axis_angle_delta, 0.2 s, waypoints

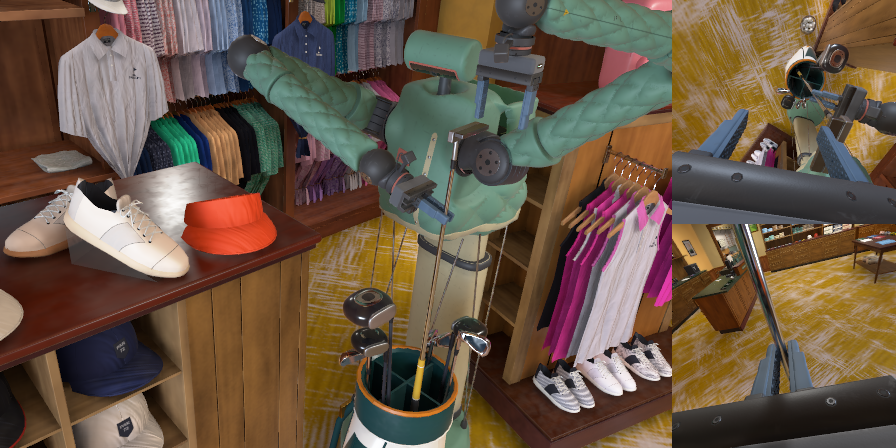R 500 388 1429, -10 96 -28, 99 10 1, 11. L 505 484 1683, 0 1 -100, 10 -99 -1, 82. Camera 1481 1075 1996, -61 -65 -46, -74 67 5

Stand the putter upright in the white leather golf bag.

right position: 0.0 -0.1 -1.0; rotation: -0.59 0.80 -0.13 0.6; gripper: 0.0
left position: -1.0 -3.9 0.0; rotation: -1.00 0.06 -0.05 0.3
